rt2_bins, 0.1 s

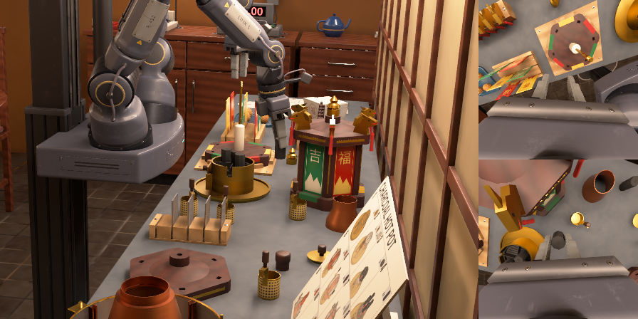R 463 -124 180, 20 7 -98, 36 -93 1, 28. L 292 344 260, 0 0 -100, -42 -91 0, 37. Base. Camera 579 -1893 651, -12 95 -28, 99 13 4

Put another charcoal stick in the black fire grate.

0 114 146 128 128 128 141 199 128 128 128 128 128 128 170 128 128 128
